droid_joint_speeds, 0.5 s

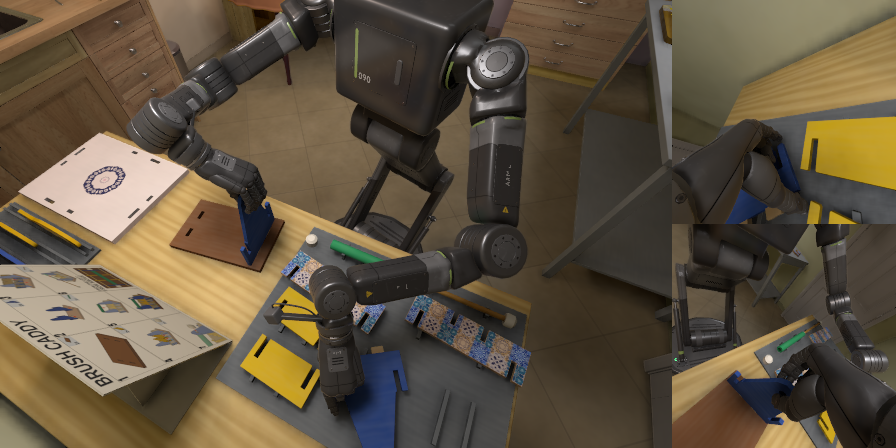R joints 68 23 -54 81 100 -101 -73, 442 -66 182, 3 1 -100, -63 78 -1, 17, tips 15 30 125, 20 64 125, 5 61 125, -13 59 121, -28 60 109. L joints 49 33 -51 82 18 -90 81, 572 300 29, 0 -1 -100, -66 -75 1, 64, tips 16 7 124, 15 -101 125, 6 -44 74, -10 -40 66, -21 -39 59. Torso joints 346. Base. Camera 637 382 720, -42 -39 -82, -67 74 -1

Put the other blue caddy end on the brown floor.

[0.28, 0.02, -0.06, -0.02, 0.24, -0.05, 0.14, 0.51, 0.000, -0.015, 0.000, 0.002, 0.015, 0.000, 0.000, 0.021, 0.000, 0.000, 0.021, 0.000, 0.000, 0.028, 0.000, 0.00, 0.00, 0.00, 0.00, 0.00, 0.00, 0.00, 0.33, 0.000, 0.000, 0.000, 0.000, 0.000, 0.000, 0.000, 0.000, 0.000, 0.000, 0.000, 0.000, 0.000, 0.000, 0.000, -0.001, 0.000, 0.000, 0.000]
